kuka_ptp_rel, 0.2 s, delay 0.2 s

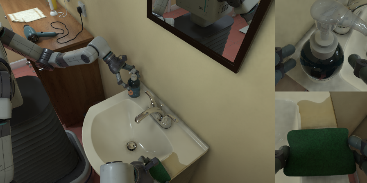R joints -23 33 57 104 -115 72 -120, 397 -658 28, 64 -6 -77, -10 -100 0, 84, tips 0 -54 146, 12 47 147, -12 48 147. L joints 44 -9 -56 93 23 -71 96, 563 -250 87, 38 -64 -67, -86 -50 0, 77, tips 0 49 146, 12 -45 147, -12 -45 147. Torso joints 239. Camera 192 -834 735, 39 57 -72, 82 -57 0

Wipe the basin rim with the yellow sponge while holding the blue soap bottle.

R: GRIP(58.8)
R: SET_thumb({thumb_x 0.0, thumb_y -1.8, thumb_z -0.2})
R: SET_index({index_x 0.0, index_y 1.3, index_z 0.1})
R: SET_middle({middle_x 0.0, middle_y 1.1, middle_z 0.1})
L: PTP_REL {A1 0.03, A2 0.07, A3 0.09, A4 0.25, A5 0.07, A6 -0.23, A7 0.01}
L: GRIP(78.8)
